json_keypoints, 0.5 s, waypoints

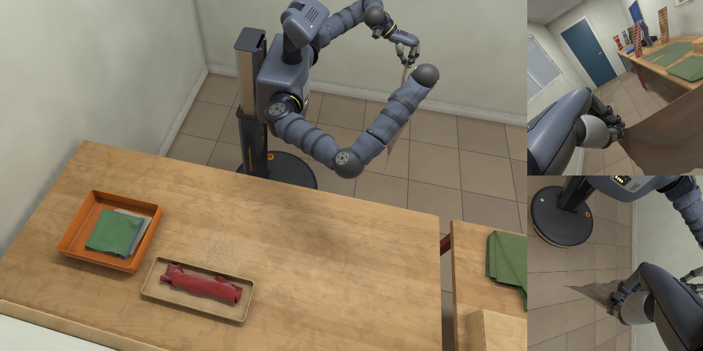R 478 -151 371, 47 0 -88, -68 64 -36, 0, tips 13 40 125, 21 48 125, 3 48 126, -13 47 121, -28 49 109. L 478 126 370, 38 -20 -90, -92 0 -39, 0, tips 15 -39 125, 22 -51 126, 4 -47 125, -13 -47 122, -27 -49 109. Base. Camera 243 -1016 1219, -16 51 -85, 96 28 -1
{"right": {"points": [420.7, -151.0, 476.5, 484.5, -157.4, 374.5, 471.0, -144.5, 367.2], "thumb": [12.7, 40.1, 124.7], "index": [20.8, 48.1, 124.8], "middle": [3.2, 48.4, 126.1], "ring": [-12.6, 46.7, 121.2], "little": [-28.0, 49.4, 109.3]}, "left": {"points": [432.1, 150.3, 478.0, 468.9, 125.9, 366.0, 487.3, 125.8, 373.8], "thumb": [14.6, -39.5, 125.4], "index": [21.6, -50.9, 125.8], "middle": [4.0, -47.4, 125.2], "ring": [-12.5, -47.0, 121.6], "little": [-27.3, -49.2, 108.7]}, "base": [0.0, 0.0, 0.000]}

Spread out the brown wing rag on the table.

{"right": {"points": [420.3, -151.4, 476.5, 484.2, -157.9, 374.7, 470.5, -144.9, 367.3], "thumb": [16.7, 58.1, 118.3], "index": [19.4, 39.4, 121.7], "middle": [4.8, 42.3, 123.4], "ring": [-12.6, 47.4, 122.1]}, "left": {"points": [431.8, 149.7, 478.3, 468.5, 125.4, 366.2, 487.1, 125.4, 374.1], "thumb": [16.6, -60.0, 117.9], "index": [19.9, -38.6, 121.1], "middle": [4.6, -43.2, 123.1], "ring": [-12.5, -47.1, 121.5], "little": [-27.2, -49.1, 108.8]}, "base": [-152.0, 0.5, -0.007]}
